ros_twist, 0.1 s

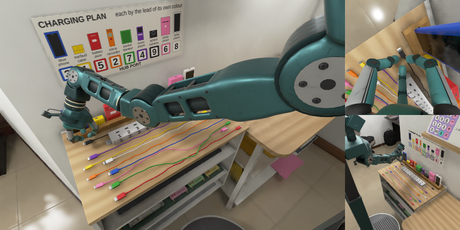R 588 297 61, 20 0 -98, 50 -86 10, 19, tips 0 -18 152, 15 9 152, -15 9 152. Base. Camera 10 283 592, 61 -42 -67, -55 -83 1

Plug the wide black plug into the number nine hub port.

twist: {linear: {x: -0.001, y: 0.000, z: -0.070}, angular: {x: 0.00, y: 0.00, z: 0.00}}
gripper: {position: 0.019}
thumb: {thumb_x: 0.000, thumb_y: 0.000, thumb_z: 0.000}
index: {index_x: 0.000, index_y: 0.000, index_z: 0.000}
middle: {middle_x: 0.000, middle_y: 0.000, middle_z: 0.000}
cmd_vel: {linear: {x: 0.000, y: 0.000}, angular: {z: 0.00}}
